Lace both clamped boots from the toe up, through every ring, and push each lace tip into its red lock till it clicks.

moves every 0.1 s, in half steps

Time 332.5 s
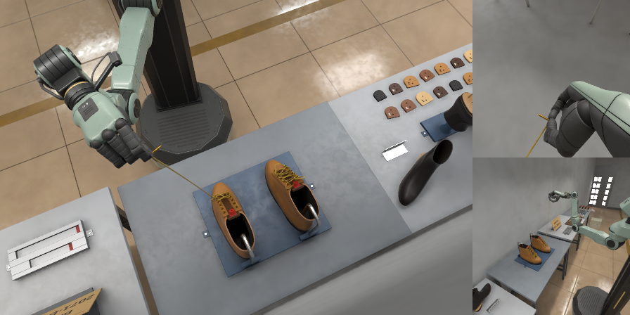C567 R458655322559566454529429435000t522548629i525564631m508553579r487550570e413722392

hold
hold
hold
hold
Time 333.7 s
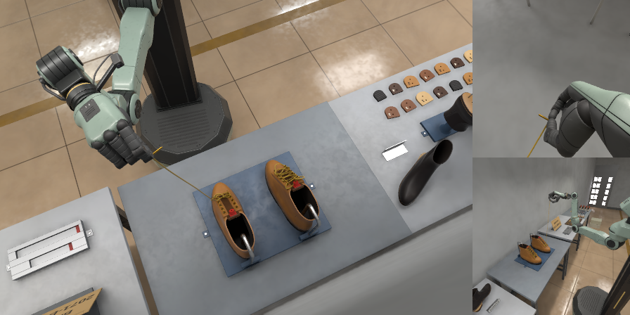C567 R458657322558567453529429435000t522548629i525564631m508553579r487550570e414723392

R508560503498504504500
R510572503498506504500m500500501r500500501
R510588503498506504500
R510596505499506506500t500504498i500496498m500500499r499500500
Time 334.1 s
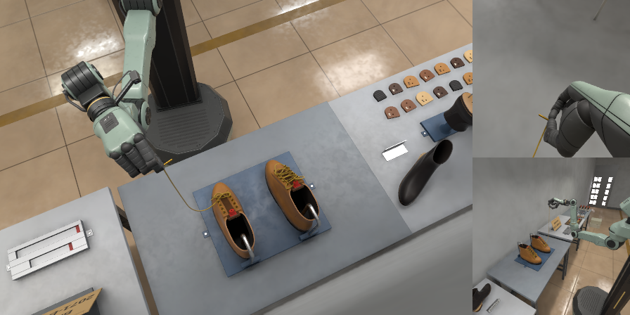C567 R460676323553568449528429435000t522548629i525564631m508553580r487550571e417739394

R512600505499508508500m500500498r500501498
R512602505499508508500t501505497i501495497m500500497
R512604505499508506500t501506497i501494496r500501498
R512602503499508506500t501507497i501493496
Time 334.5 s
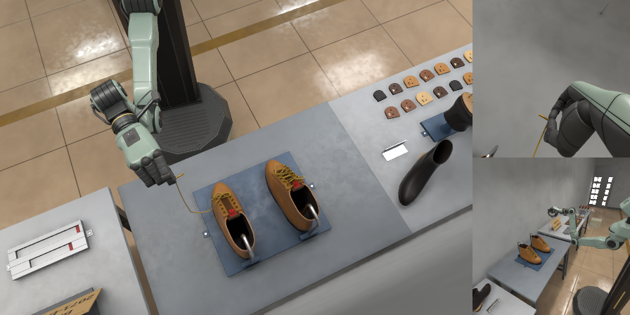C567 R462699324546569444527429435000t522548629i525564631m508553577r486552568e422759402

R512602503499506508500t501505498i501495498r500500499
R512602505499506506500t501504498i501496498
R512602505499508506500t501503498m500500501r500500501
R512602505497508508500m500500502r500499502
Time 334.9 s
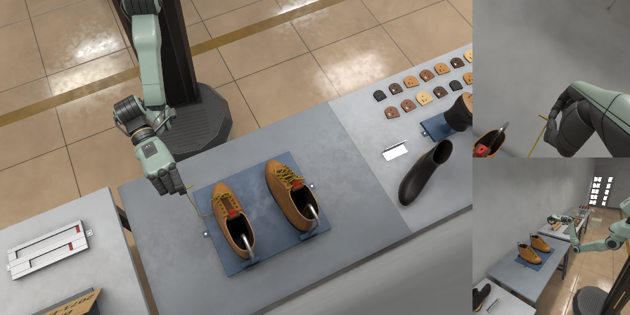C567 R464722325539570440527429434000t522548629i525564631m508553577r486551568e426778414

R512602505497508508500
R510602505499508506500m500500502r500499502
R510602505499508506500
R512602505499508506500
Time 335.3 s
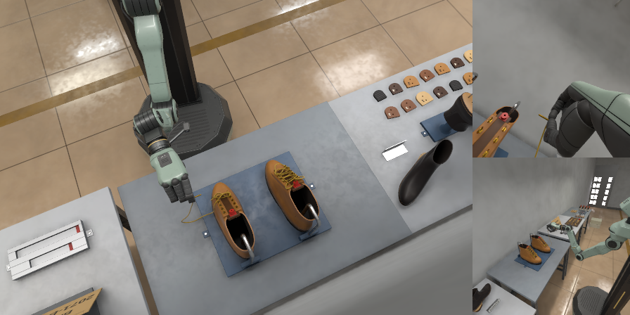C567 R466742325533571437527430434000t522548629i525564631m508553579r486550570e429793429

R512600505497508506500
R517594507497510508500
R527576510497514510500
R542558517495518512500
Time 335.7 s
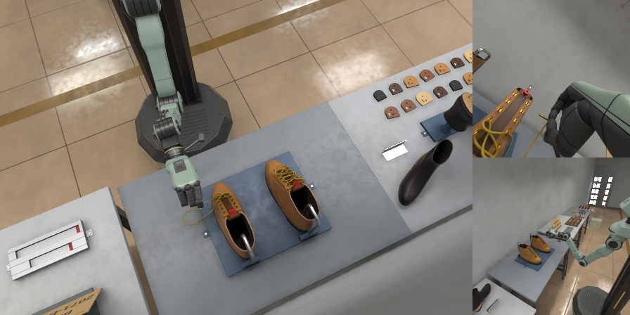C567 R470762327523571433526430434000t522548629i525564631m508553579r486550571e431802444

R552534524495522516500
R555514527495522516500t500504498
R548506526495516510500t501505498i501495498m500500499r500501499
R538506521497508506500i501495497m500500498r500501498
